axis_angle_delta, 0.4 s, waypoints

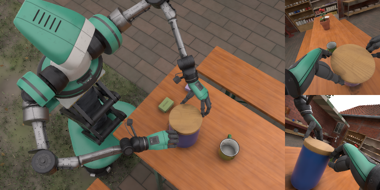R 592 59 169, 25 60 -76, 59 53 61, 7, tips 15 37 124, 22 62 127, 4 56 125, -12 57 122, -28 59 109. L 584 223 182, 3 -39 -92, -100 -9 1, 96, tips 23 8 125, 23 -102 125, 4 -106 125, -13 -107 122, -28 -104 102. Camera 901 -324 1446, -38 31 -87, 75 65 -9

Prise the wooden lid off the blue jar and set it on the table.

right position: 0.0 0.4 1.1; rotation: -1.00 -0.10 0.01 8.5; gripper: 0.9; thumb: 0.0 0.0 0.0; index: 0.0 0.4 0.0; middle: 0.0 0.1 0.0; ring: 0.0 0.1 0.0; little: 0.0 0.0 0.0
left position: 0.1 -0.7 0.4; rotation: 0.27 -0.13 0.95 0.2; thumb: -0.3 -0.2 0.0; index: -0.1 -0.2 -0.1; middle: 0.0 0.0 0.0; ring: 0.0 0.0 0.0
